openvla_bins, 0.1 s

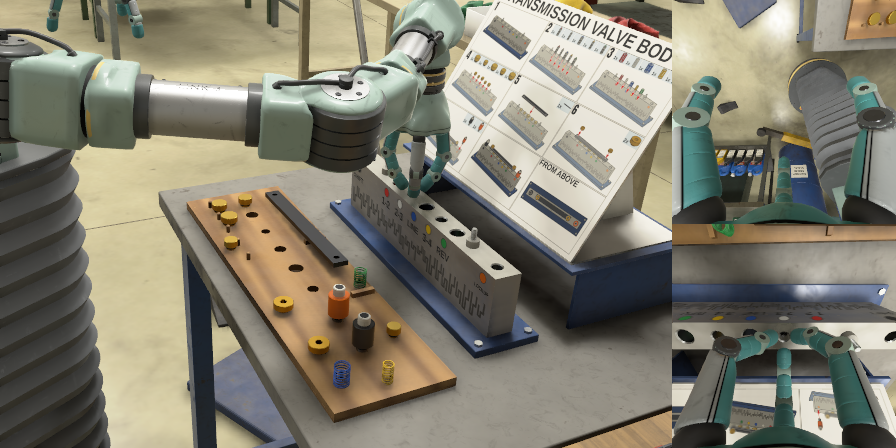R 116 -60 1223, -4 88 48, 9 -47 88, 17, tips 0 -16 146, 15 8 146, -14 8 146. L -382 -336 1357, -4 88 47, 79 32 -52, 142, tips 0 82 147, 71 -41 147, -71 -41 147. Base. Camera 644, 4 -88 -48

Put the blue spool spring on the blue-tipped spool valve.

128 128 128 128 128 128 38 128 128 128 128 128 128 128 128 128 128 128 128 128 128 128 255 128 128 128 128 128 128 128 128 128 128 128 128
